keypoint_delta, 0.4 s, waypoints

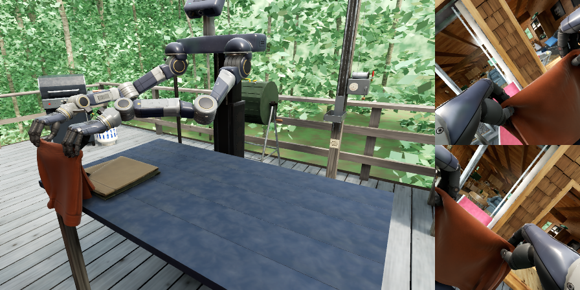R -667 308 926, -20 86 -47, -33 -51 -80, 0, tips 20 45 122, 16 63 126, 4 58 125, -13 53 122, -27 55 110. L -502 307 822, -38 85 -35, 54 52 66, 1, tips 16 -40 123, 21 -56 127, 3 -55 126, -12 -51 120, -28 -49 110. Base. Camera 1302, -1 33 94, 100 2 0

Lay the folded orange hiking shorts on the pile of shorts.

R592533627499498497502503505t500527485i504476491m501491495r500500500l500500500 L594535624500498497505503503t504466481i498524489m501512493r500501499l500500500 B500500500
